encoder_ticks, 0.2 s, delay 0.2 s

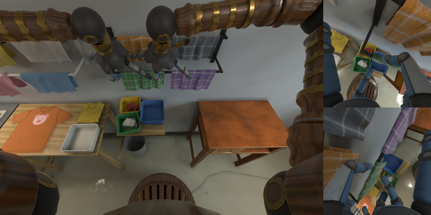R joints 30 109 -85 124 78 -86 -64, 620 3 467, 50 1 -87, -82 33 -47, 43, tips 0 -31 179, 146 0 157, 0 31 179, -146 0 157. L joints 58 107 -81 135 -102 80 62, 618 195 466, 50 1 -87, 82 -33 47, 44, tips 0 32 179, 146 0 157, 0 -32 179, -146 0 157. Torso joints 405. Base. Head 0 54. Camera 110 1 859, 58 0 -82, 0 -100 0
2384,3284,1080,3464,2937,1067,1325,43,0,-31,179,146,0,157,0,31,179,-146,0,157,2713,3261,1131,3580,892,2954,2753,44,0,32,179,146,0,157,0,-32,179,-146,0,157,405,0,0,2048,2047,2668

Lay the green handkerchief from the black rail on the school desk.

2383,3280,1075,3462,2931,1069,1324,43,0,-32,179,146,0,157,0,32,179,-146,0,157,2711,3258,1126,3578,887,2952,2752,43,0,32,179,146,0,157,0,-31,179,-146,0,158,405,0,0,2048,2047,2668
